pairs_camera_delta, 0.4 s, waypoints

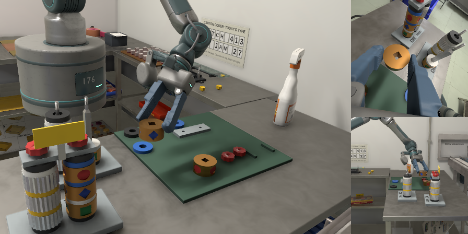R -76 4 772, -51 82 -28, -81 -34 47, 59. Camera 477, 7 -91 -41

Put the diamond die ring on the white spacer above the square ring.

position x=-128 y=-105 z=-25 rotation rx=+1.6 ry=-18.1 rz=-7.9 grip=-14
